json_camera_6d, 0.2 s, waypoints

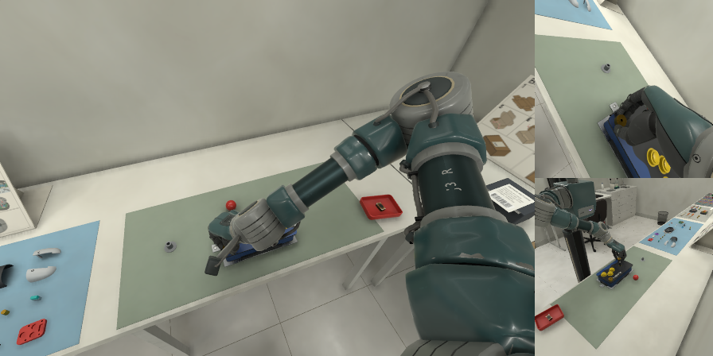R -103 177 591, 0 69 72, -77 -46 44, 16, tips 15 31 124, 23 62 125, 6 62 124, -9 40 61, -21 39 55. Base. Head -20 46. Camera 612, 0 -70 -72
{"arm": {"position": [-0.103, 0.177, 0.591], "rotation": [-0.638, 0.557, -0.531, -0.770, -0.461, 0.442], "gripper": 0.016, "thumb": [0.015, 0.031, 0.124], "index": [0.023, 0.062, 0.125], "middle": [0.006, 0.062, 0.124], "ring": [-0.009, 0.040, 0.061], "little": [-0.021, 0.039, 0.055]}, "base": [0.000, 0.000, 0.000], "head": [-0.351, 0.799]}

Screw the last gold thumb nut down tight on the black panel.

{"arm": {"position": [-0.103, 0.177, 0.591], "rotation": [-0.639, 0.557, -0.530, -0.769, -0.462, 0.442], "gripper": 0.001, "thumb": [0.018, 0.055, 0.115], "index": [0.022, 0.052, 0.122], "middle": [0.006, 0.051, 0.120], "ring": [-0.010, 0.040, 0.059], "little": [-0.021, 0.039, 0.054]}, "base": [0.000, 0.000, 0.000], "head": [-0.352, 0.799]}
